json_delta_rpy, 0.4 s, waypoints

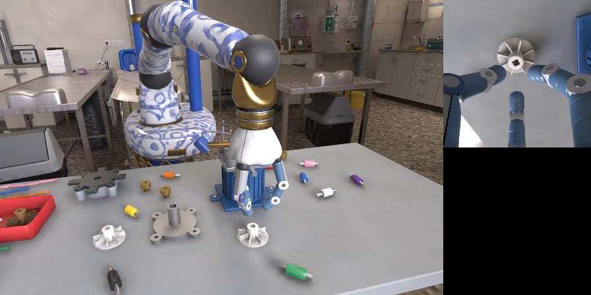R 664 145 877, 0 0 -100, -68 73 0, 28, tips 0 -22 146, 19 11 146, -19 11 146. Base. Camera 1085 -8 1160, -91 21 -36, 23 97 -3

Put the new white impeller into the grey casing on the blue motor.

{"arm": {"position": {"x": 0.7, "y": -0.8, "z": -38.9}, "rotation": {"roll": 0.0, "pitch": 0.0, "yaw": 0.5}, "thumb": {"thumb_x": 0.0, "thumb_y": 1.5, "thumb_z": 0.0}, "index": {"index_x": -0.6, "index_y": -0.4, "index_z": 0.0}, "middle": {"middle_x": 1.0, "middle_y": -0.4, "middle_z": 0.0}}, "base": {"forward": 0.1, "left": 0.0, "turn_left": 0.0}}
